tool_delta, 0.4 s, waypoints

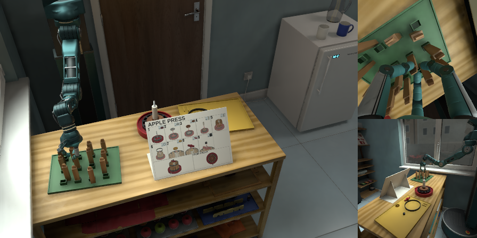R -519 1224 1157, -18 98 2, -65 -13 75, 16, tips 0 -17 152, 14 8 152, -14 8 153. Base. Camera 1344, 0 65 76, 100 1 0

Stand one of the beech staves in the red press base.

R500500500500500500490t500505500i496498500m505497500 B500500500
